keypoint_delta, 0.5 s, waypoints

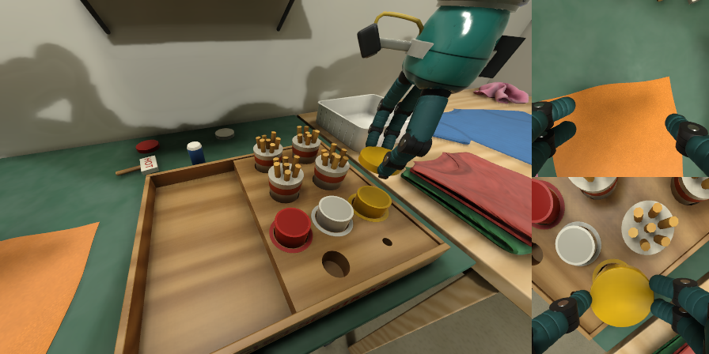R 162 139 216, -8 100 4, 33 -1 94, 49, tips 0 -33 145, 12 32 146, -12 33 147. L -374 118 151, -2 99 17, 100 0 9, 77, tips 0 48 145, 12 -46 146, -12 -46 146. Base. Head -20 40. Camera 270, 0 64 76, 100 0 0

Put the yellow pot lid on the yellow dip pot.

R502541489515500510504500482t500509498i500493499m500492499 L500500500505501501496501500t500500500m500500500 B500500500
